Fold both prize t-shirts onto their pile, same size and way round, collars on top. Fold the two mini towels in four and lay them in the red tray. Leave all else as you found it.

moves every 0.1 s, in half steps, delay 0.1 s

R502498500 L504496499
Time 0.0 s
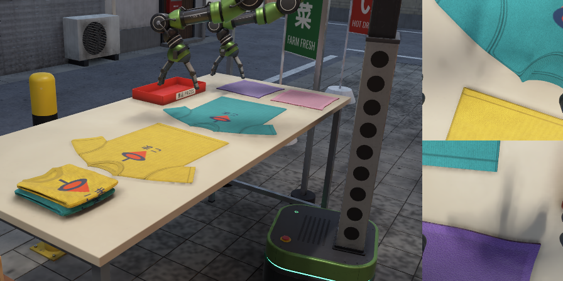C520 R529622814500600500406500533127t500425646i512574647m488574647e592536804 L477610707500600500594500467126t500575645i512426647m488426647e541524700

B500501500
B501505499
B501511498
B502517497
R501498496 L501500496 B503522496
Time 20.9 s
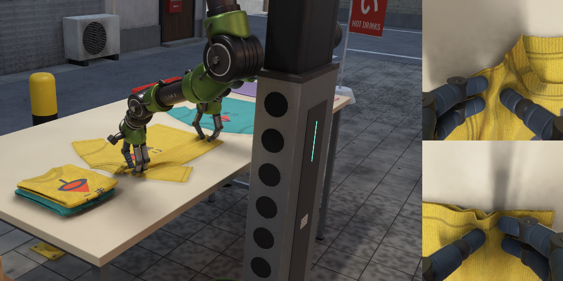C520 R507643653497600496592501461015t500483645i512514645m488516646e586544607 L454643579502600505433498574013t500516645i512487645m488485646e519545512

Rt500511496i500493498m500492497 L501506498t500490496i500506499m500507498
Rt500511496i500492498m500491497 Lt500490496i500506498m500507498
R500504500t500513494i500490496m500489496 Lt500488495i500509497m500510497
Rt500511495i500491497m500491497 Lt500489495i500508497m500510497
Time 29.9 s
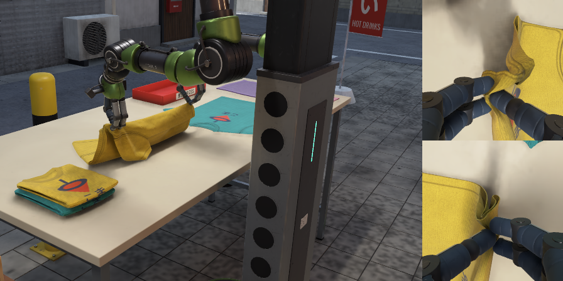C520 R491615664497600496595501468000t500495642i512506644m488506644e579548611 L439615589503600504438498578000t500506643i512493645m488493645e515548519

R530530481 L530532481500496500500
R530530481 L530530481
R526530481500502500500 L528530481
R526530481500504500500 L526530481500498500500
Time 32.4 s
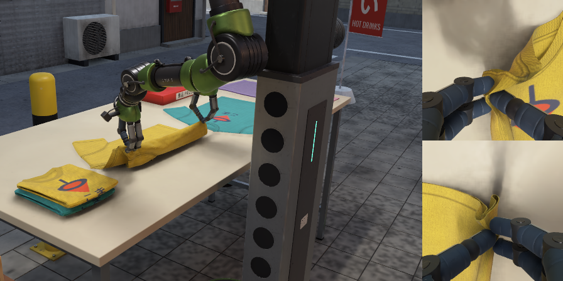C520 R504629655497600496594501465000t500495642i512506644m488506644e588543605 L451629581503600504435498576000t500506643i512493645m488493645e522544510

R530530479 L530530479498498500500
R530530481 L530530479
R532530478 L530530479
R532528478 L532530478
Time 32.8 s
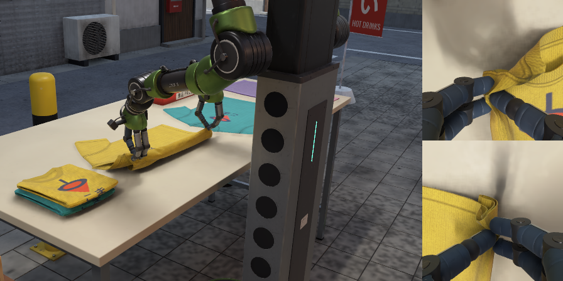C520 R509634652497600496594501465000t500495642i512506644m488506644e591541603 L457634577502600504435499576000t500506643i512493645m488493645e523542507

R530528479 L530528481
R528526481 L530526481
R527524483 L526524481
R523522484 L523522484
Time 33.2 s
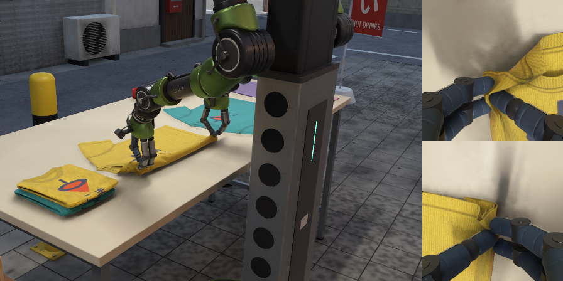C520 R514639648497600496594501465000t500495642i512506644m488506644e593540601 L462638574502600504435499576000t500506643i512493645m488493645e524541504

R516514490 L516516488
R509508494
hold
hold
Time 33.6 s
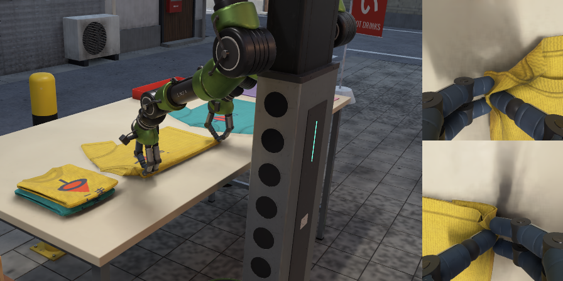C520 R517641646497600496594501465000t500495642i512506644m488506644e593539600 L464641572502600504435499576000t500506643i512493645m488493645e524540503

L502500500
R502500500t500509496i500493497m500493497 Lt500490495i500509496m500509496
Rt500497501i500503501m500503501 L504500499t500502500i500498500m500498500
R503500497t500490503i500509502m500509502 L503500497t500509503i500493502m500493502
R505500497t500482504i500516503m500516503 L505498497t500518503i500484502m500484502
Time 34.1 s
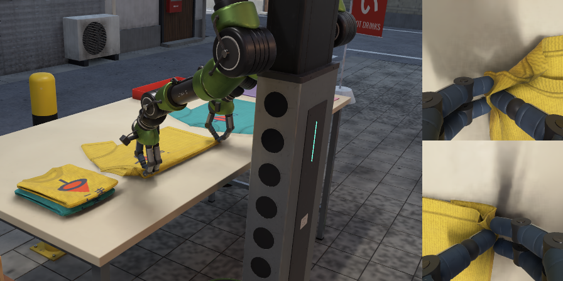C520 R517641646497600496594501465000t500493642i512507644m488508644e594539600 L465641572503600504435499576000t500507643i512492645m488492645e524540502

R507498496t500489503i500509502m500509502 L505496497500500500500t500511503i500492502m500491502
R507496496t500488501i500512501m500511501 L505494497t500512501i500488501m500488501
R505492497t500496500i500504500m500504500 L505492497t500503500i500497500m500496500
R503482497t500492500i500509500m500508500 L503484497t500508500i500491500m500491500
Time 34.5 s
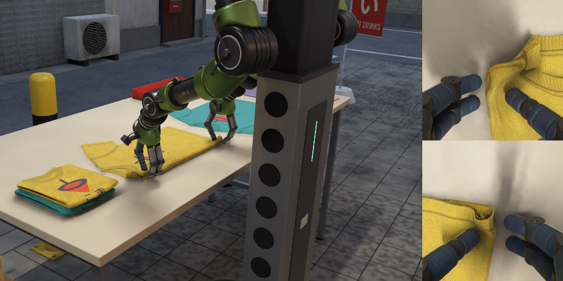C520 R518641646497600496594501465029t500477646i512522647m488522647e594538599 L466640571503600504435499576028t500523646i512478647m488478647e525539501

R500472500t500497500i500503500m500503500 L500472500t500502500i500497500m500497500
R495456503t500493500i500507500m500507500 L495456503500500500500t500507500i500492500m500493500
R491446506i500505500 L491446506
R491456506 L491456506
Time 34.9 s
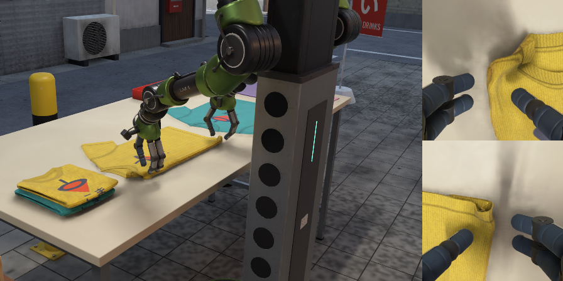C520 R518636646497600496594501465040t500471646i512527647m488527647e596537598 L465635571503600504435499576038t500528646i512473647m488473647e526538500

R495474503
hold
hold
L500500500
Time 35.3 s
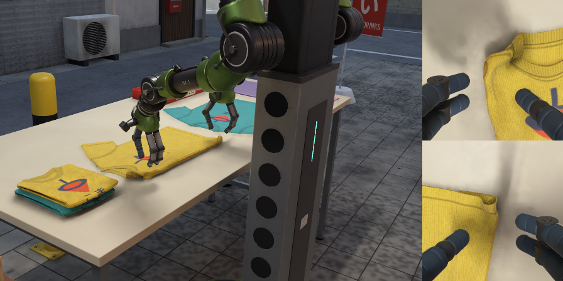C520 R517631646497600496594501465045t500469646i512530647m488530647e597536597 L464631572503600504435499576044t500531646i512470647m488470647e527538500

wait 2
R486484510 L486482510
R470468519 L472466521
R450456532500502500500 L454456533500498500500
R440460541 L442460542
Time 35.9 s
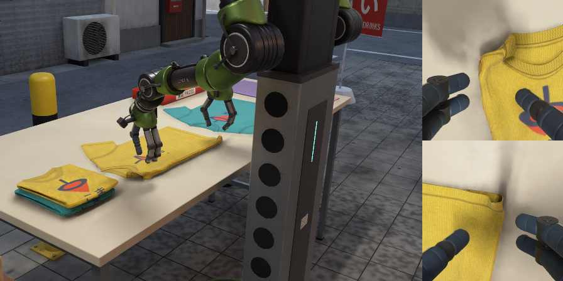C520 R515628648497600496594501465045t500469646i512530647m488530647e597536598 L462628573503600504435499576044t500531646i512470647m488470647e527538501

R429472548500506500500 L429472549498496500500
R420484554500506498500 L421484556500494500500
R415492557500508498500 L417492559500492498500
R413494557500508500500 L415494559501492498500
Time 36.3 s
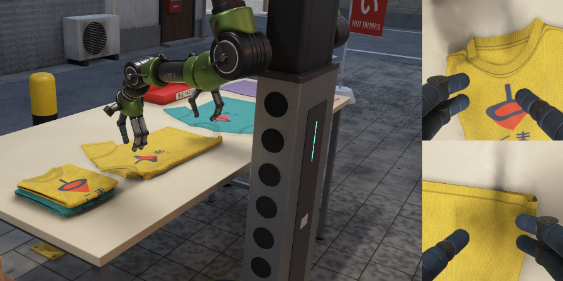C520 R503623656497600496593501462045t500469646i512530647m488530647e590542604 L450623582503600504433499574044t500531646i512470647m488470647e522543509

R416494555500508500500 L428496550
R426494550500506500500 L452496532
R449496535500504500500
hold
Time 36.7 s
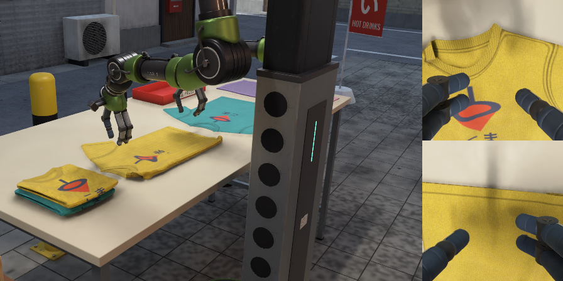C520 R489623665498600496591500459045t500469646i512530647m488530647e578548613 L439623590504600504431499572044t500531646i512470647m488470647e514549519

R495498503
hold
hold
hold
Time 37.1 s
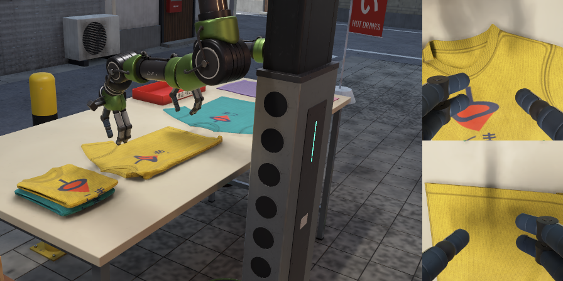C520 R487622666498600496591500458045t500469646i512530647m488530647e575550615 L439622590503600504431499572044t500531646i512470647m488470647e513549519

R497512503 L493512504
R491526506 L486524510
R485538508 L479536515500500502500
R483544508 L475540518
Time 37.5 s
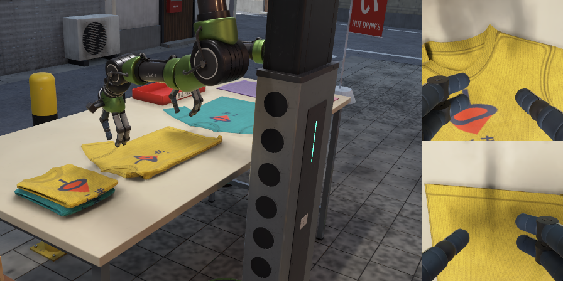C520 R486625667498600496591500458045t500469646i512530647m488530647e574550616 L438625590504600504431499572044t500531646i512470647m488470647e512549520

R482546510 L474544519
R486548510 L474546519
R487550507 L478550513
R493550504 L484550510
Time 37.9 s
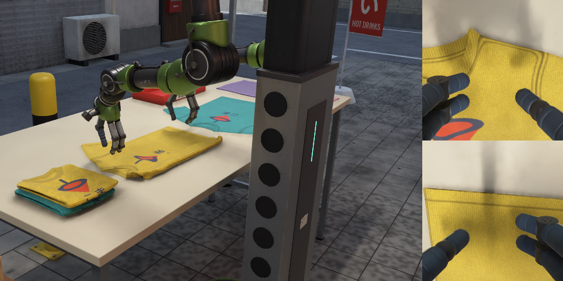C520 R483634669498600495591500458045t500469646i512530647m488530647e569551619 L433634594503600505431499572044t500531646i512470647m488470647e506551526

R495546503 L489548507
R497540503 L493542504
R499526502 L497528503
L498514500
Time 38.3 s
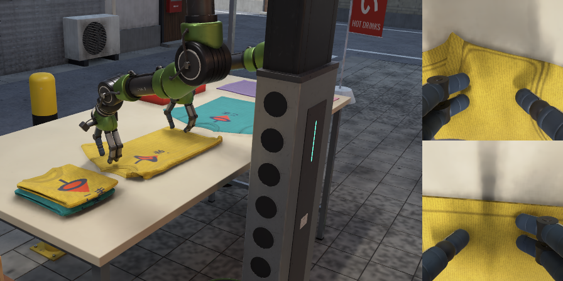C520 R482641669498600496591500458045t500469646i512530647m488530647e566552621 L431641595503600504431499572044t500531646i512470647m488470647e503552528

R500502500
hold
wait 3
R503500497
L503498497
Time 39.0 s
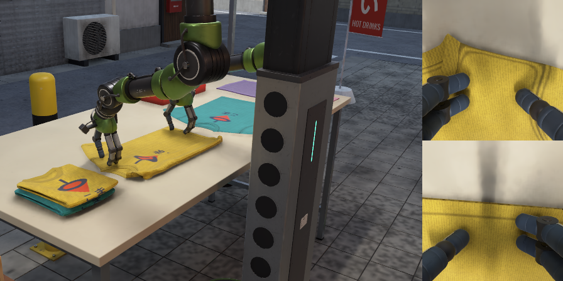C520 R481642670498600496591500458045t500469646i512530647m488530647e565552622 L431642595503600505431499572044t500531646i512470647m488470647e502552529

hold
hold
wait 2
L502502500
R502502500 L502504500
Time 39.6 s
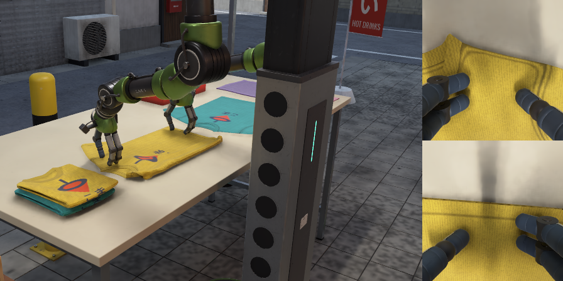C520 R482642669498600496591500458045t500469646i512530647m488530647e566552621 L431642595503600505431499572044t500531646i512470647m488470647e502552529

R502504500 L502506500
R502506500 L500506500
R501506498 L500506500
R501506498 L500506500
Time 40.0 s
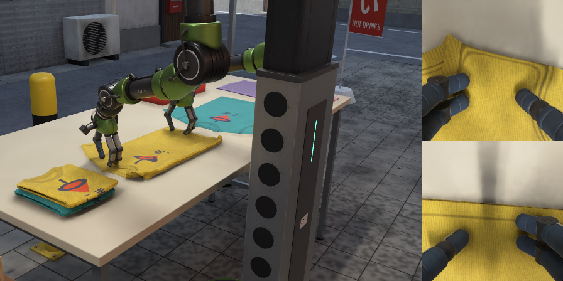C520 R482643669498600496591500458045t500469646i512530647m488530647e565552622 L431643595503600505431499572044t500531646i512469647m488470647e502552529

R500506498 L502506500
Lm500499499
Rt500503499i500498500m500497499 Lt500497499i500501500m500503499
Rt500509498i500493499m500493498 Lt500493499i500504500m500506499
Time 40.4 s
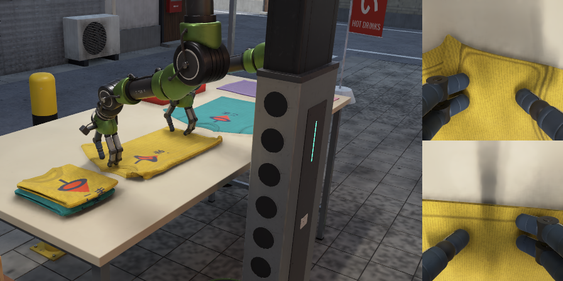C520 R482643669498600496591500458045t500469646i512530646m488530647e565552622 L431643595503600504431499572044t500531646i512470646m488470647e502552529

Rt500514496i500489498m500489497 Lt500489497i500508499m500509498
Rt500514496i500489498m500489498 Lt500488497i500509499m500510498
Rt500515496i500488498m500488498 L500504500500500502500t500486495i500512497m500512497
R502502500t500508498i500493499m500492499 Lt500491498i500508499m500508499
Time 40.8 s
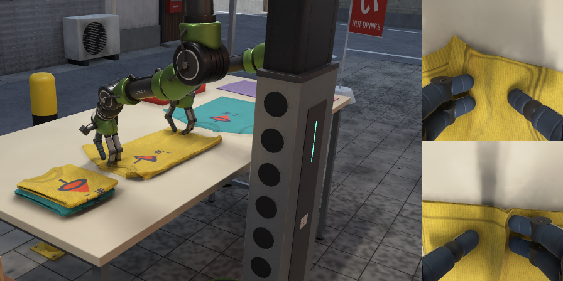C520 R482644669498600496591500458020t500483642i512520644m488519644e565552622 L431643595503600504431499572024t500519643i512477645m488479645e502552529

R502502500t500502501i500497500m500497500 L502502500t500498500i500504500m500504500
R502502500t500497503i500500502m500500502 L502502500t500502502m500500501
Rt500496503i500501502m500502502 Lt500503503i500499502m500499502
R502504500t500496502i500502502 L502504500t500503502i500498502m500498501
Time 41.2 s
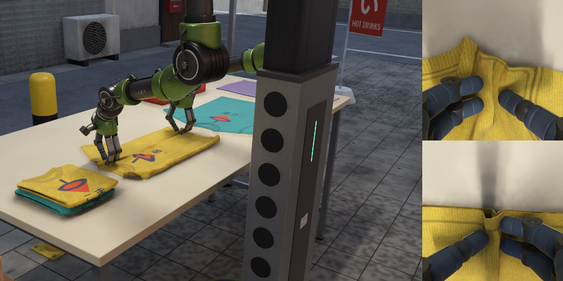C520 R482644669498600496591500458011t500487642i512515644m488514644e565552622 L431644595502600504431498572013t500514642i512483644m488485644e502552529

Rt500497502 Lt500503502m500498501
Rm500502501 Lm500498501
Rt500497501i500503502 Lm500498501
Rt500495501i500505502m500505501 Lt500504501i500496502m500496501
Rt500492501i500507502m500507501 Lt500506501i500495502m500494501
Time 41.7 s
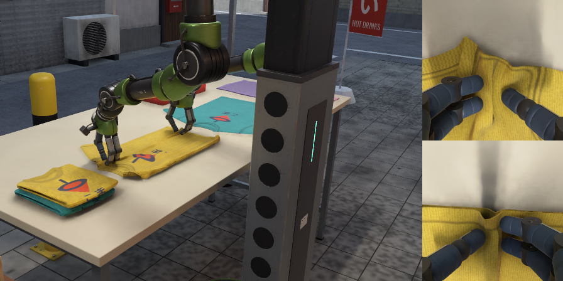C520 R482643669497600496591501458015t500484644i512515645m488516645e565552622 L431643595502600504431498572017t500518644i512483645m488484645e502552529

R501504498t500492502i500508502m500507501 Lt500507501i500494502m500493501
Rt500493501i500508502m500507501 Lt500506501i500494502m500493501
Rt500494501i500508502m500506501 Lt500505501i500493502m500494501
Rt500501500i500501501m500500501 L503504497t500498500i500498502m500500501
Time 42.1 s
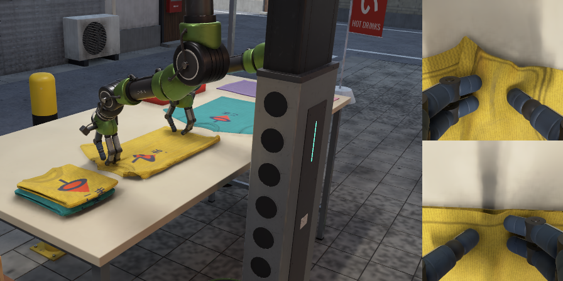C520 R482643669497600496591501458026t500478645i512519645m488521646e565552622 L431643595502600504431498572026t500523645i512481645m488479646e502552529

Rt500507499i500496500m500495499 Lt500492498i500503500m500505499
Rt500514496i500491498m500489497 Lt500486496i500508499m500510498
Rt500517494i500488497m500487496 Lt500485495i500509498m500511497
Rt500515493i500488496m500487496 Lt500486494i500511497m500512496
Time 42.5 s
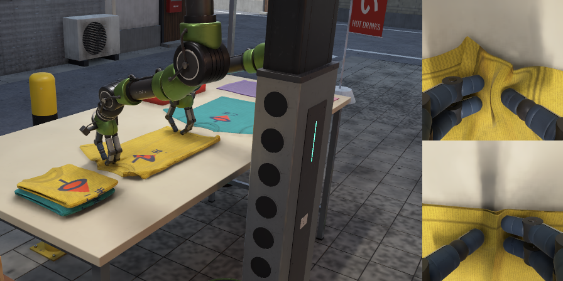C520 R482644669498600496591500458012t500486643i512514644m488515644e565552622 L431643595502600504431498572012t500514643i512485644m488485645e502552529

Rt500508497i500492498m500492498 L500504502t500492497i500507498m500508498
Rt500500502i500498501m500498501 Lt500499501i500502500m500502500
R500502500t500497503i500501502m500502502 Lt500503503i500499502m500499502
Rt500496503i500502502 L502504500t500504503i500498502m500498502
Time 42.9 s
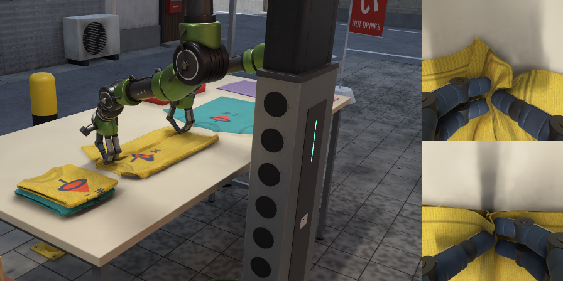C520 R482644669497600496591500458000t500493641i512508643m488509644e565552622 L431644595502600504431498572000t500508641i512490643m488491644e502552529

R502506500m500502502 Lt500504502
Rt500496502i500503502m500503502 Lt500503502i500497502m500498501
R502504500t500496502i500504502 Lt500503502m500497501
Rt500496502m500503501 Lt500503502
R502506500t500495502i500505502m500504501 Lt500504502i500496503m500496502
Rt500497502i500504502m500502501 Lt500502501i500496502m500498501
Rt500501500i500501501m500498500 L501506498t500498500i500499501m500501500
